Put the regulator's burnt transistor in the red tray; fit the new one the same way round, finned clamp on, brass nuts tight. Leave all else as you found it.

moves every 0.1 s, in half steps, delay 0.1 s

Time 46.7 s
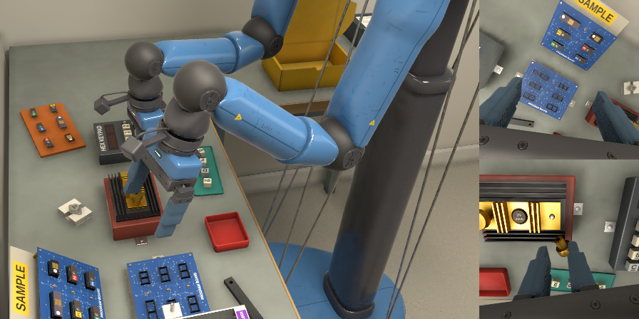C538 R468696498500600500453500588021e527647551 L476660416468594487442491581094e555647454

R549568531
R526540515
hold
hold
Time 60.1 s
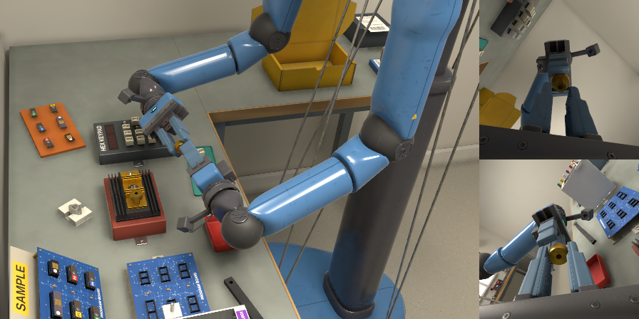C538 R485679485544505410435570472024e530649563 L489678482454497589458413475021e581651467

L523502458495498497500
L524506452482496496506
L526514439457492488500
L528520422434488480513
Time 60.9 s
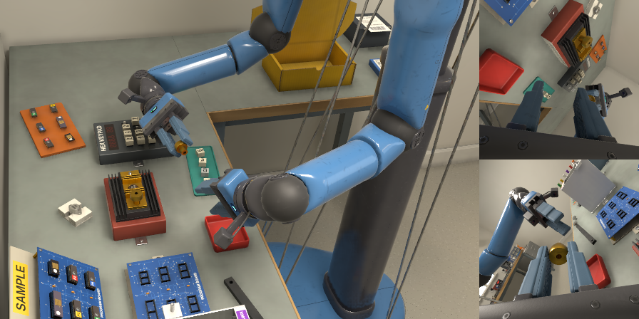C538 R485679485544505410435570472024e530649563 L501684451449567554439427531041e587650474

L530512385402478476500
L527504395410480480503
L519498422431486486500
L511498452457492492500
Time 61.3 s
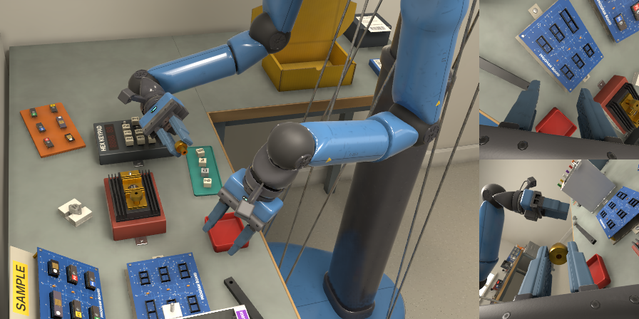C538 R485679485544505410435570472024e530649563 L507687428459591491423471556050e595649477

L504500478479496496500
hold
L500500500
hold
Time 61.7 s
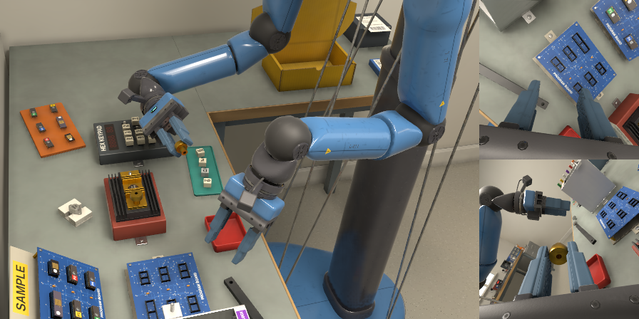C538 R485679485544505410435570472024e530649563 L508686423462589477420481557050e598648477

R500498500501500503500
R501498503503498508500
R501502507506498519500
R497516514513494542500
R496532522522488564500
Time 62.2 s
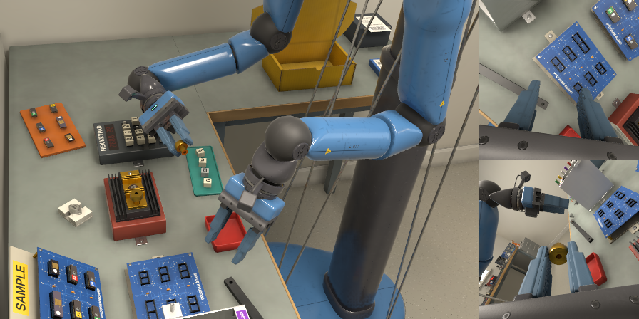C538 R485679486544510411430566473024e531650563 L508686423462589477420480557050e598648477

R497550528529480581500
R496564530532470589500
R494566530535460587500
R493566532540452582500
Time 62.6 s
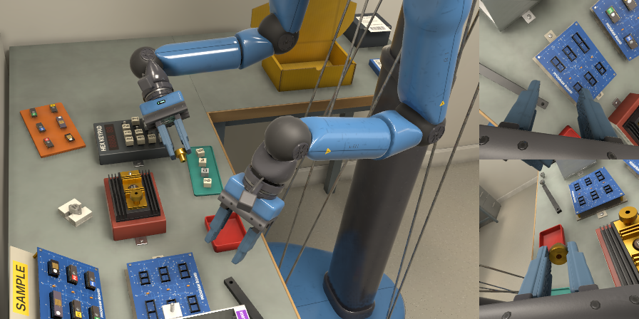C538 R484690491538552423408522469024e536650564 L508686423462589477420480557050e598648477

R489564535544444578500
R488562537546438570500
R490560538550432561500
R491554536551434550500
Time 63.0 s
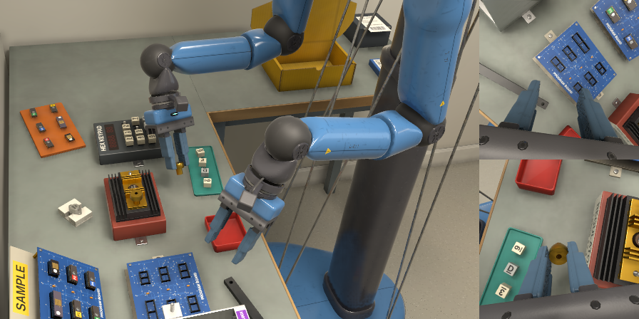C538 R482704499521589460427486433024e539650564 L508686423462589477420480557050e598648477

R491544531545444536500
R493536523533460523500
R496526513519478512500
R497516505507492504500
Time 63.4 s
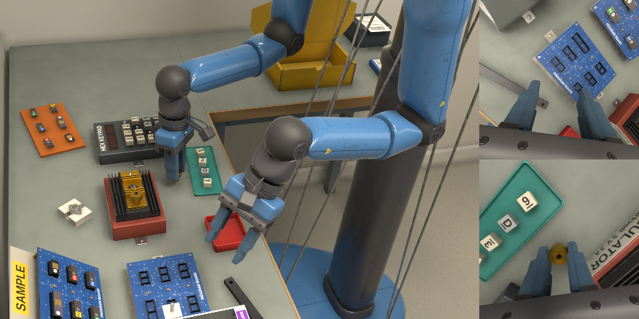C538 R480715505502600497465497406024e538650561 L508686423462589477420480557050e598648477

R499510502502498501500
R502504501500500500518
hold
hold
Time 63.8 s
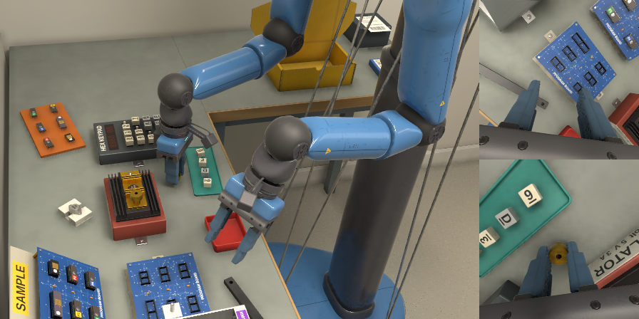C538 R480717506500600500469500405024e538650560 L508686423462589477420480557050e598648477

hold
hold
hold
hold
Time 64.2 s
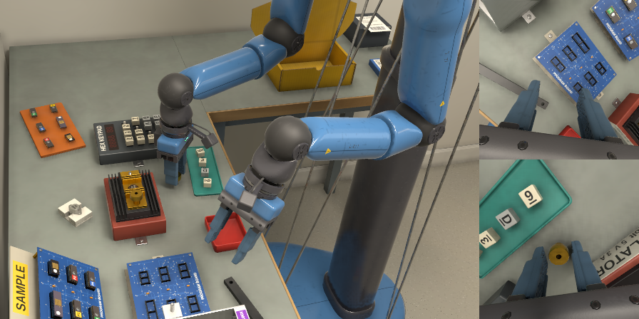C538 R480717506500600500469500405041e538650560 L508686423462589477420480557050e598648477

R500500500
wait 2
R500494500
R499486502499496502500
R497474510500484504500
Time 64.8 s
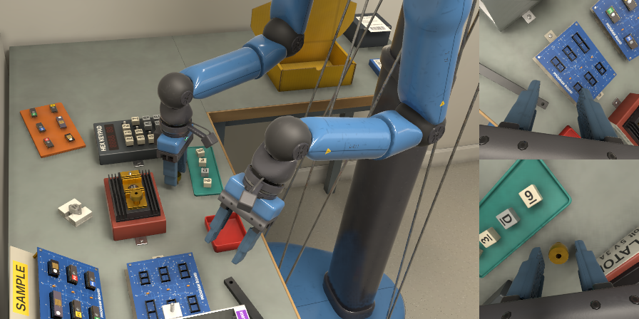C538 R480716506500600500469500405042e538650560 L508686423462589477420480557050e598648477

R494462521501466507505 L499498502500498500500
R490452538501438512500 L489500513504490500500
R488448552503416517509 L476502526512480499497
R485448562505406521500 L458502544521464497500
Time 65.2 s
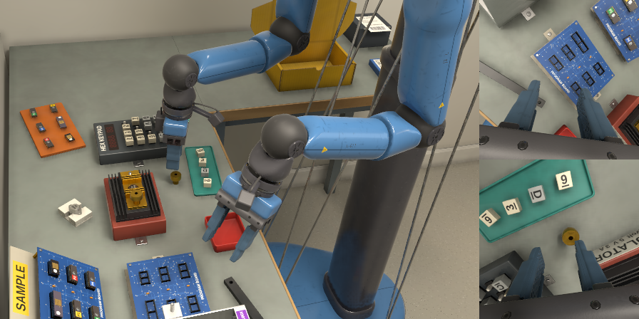C538 R478707512493600499505499400042e542651564 L506687425463590478417479552050e597648476

R483452565510402521508 L441502560527450495500
R482456567514402521500 L432504569530440495500
R482458567516404521504 L428506574530436493500
R482460567520406523500 L428506574529436492500
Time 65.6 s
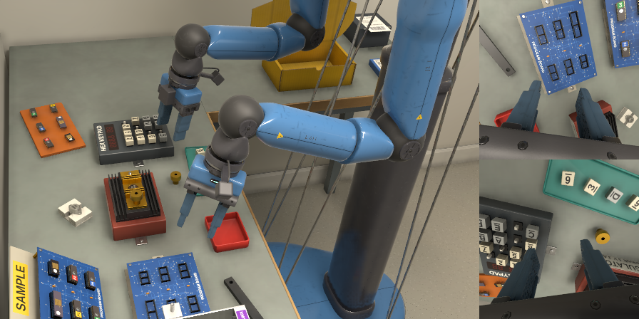C538 R475697527479598496570512429060e552651572 L493687438474595483404475512047e586651468

R482464567523408525504 L430504573525434490496
R484468568524412523500 L434506570522436491500
R485474566527418522500 L438508567521440490500
R485480562529424523500 L439510564517440488500
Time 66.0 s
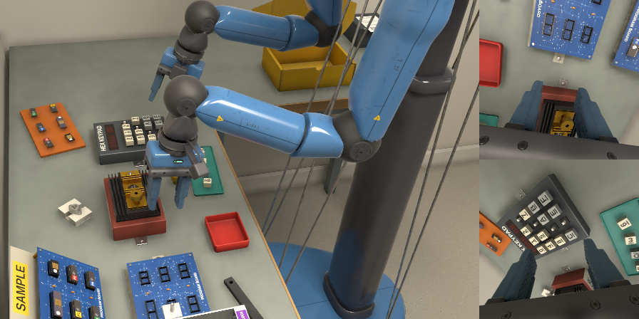C538 R471689542466594493594533492064e563649575 L478689454487599491409485462043e565650464

R486486555528432521500 L438514563515440487500
R488492546523446516500 L445516557512444488500
R494498526513468509503 L463512539509460491500
R497500510506486505500 L479508523504478496500
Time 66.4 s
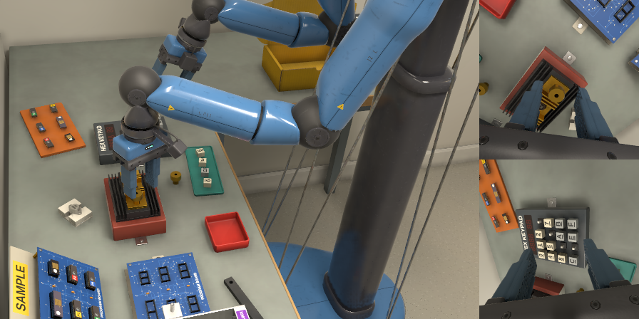C538 R468687553457590492581542540064e570648574 L465692467499600498433498426043e546645466

hold
L499500502502498501500
hold
hold
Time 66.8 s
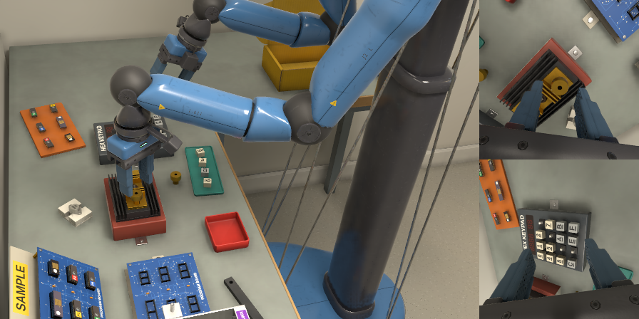C538 R468687553456589492579543544067e571647573 L463693469500600500438500422043e543644467

hold
hold
L501506498500500500496
L501514498500500500495
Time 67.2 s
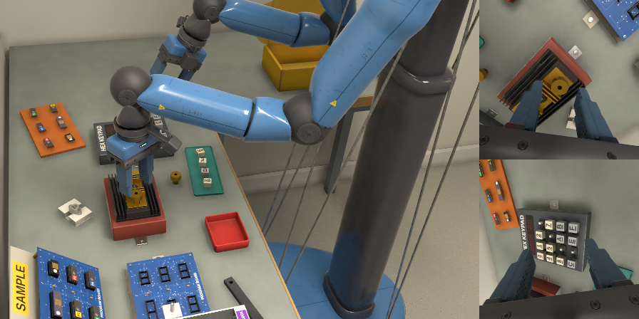C538 R468687553456589492579543543067e572647573 L463693469500600500438500422043e543644467

L500522500
L500526500
L500522500
L500514500
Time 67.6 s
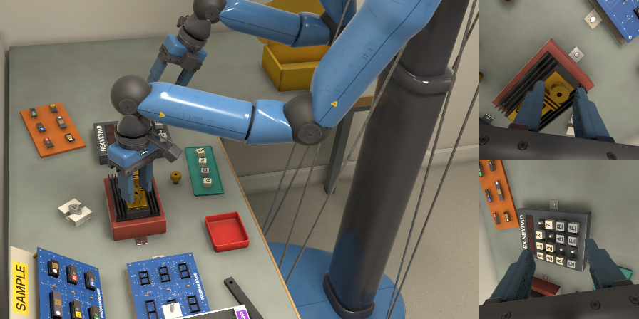C538 R468687553456589492579543543067e571647573 L463698469500600500438500422038e543644467

L500508500
L500502500
hold
L500498500500502500474
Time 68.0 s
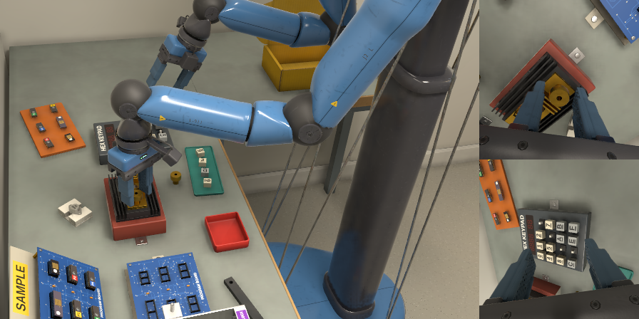C538 R468687553456589492579543543067e571647573 L463700469500600500438500422038e543644467

hold
L500500500500500500500
hold
hold
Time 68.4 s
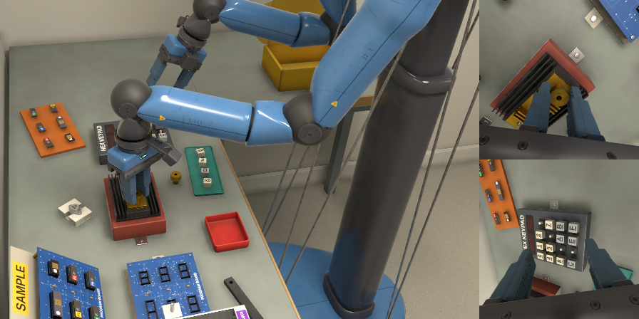C538 R468687553456589492579543543067e571647573 L463700469500600500437500422025e543644467

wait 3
L500500500500450500500
L500500500500400500500
L500500500500384500500
L500500500500384500500
